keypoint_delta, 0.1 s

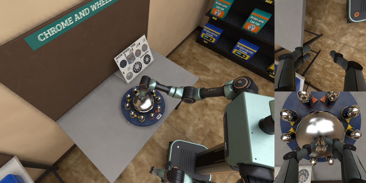R 58 1132 595, 0 100 0, -66 0 -75, 24, tips 0 -21 144, 12 20 146, -12 21 147. L 131 1131 31, -34 94 8, 82 33 -46, 52, tips 0 35 146, 12 -34 146, -12 -34 146. Base. Camera 1292, 0 87 50, 100 0 0

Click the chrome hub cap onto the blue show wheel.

R500514500490499489510499511t500523490i500482493m500480492 L500500500504502498496499502t500499500i500500500m500500500 B500500500
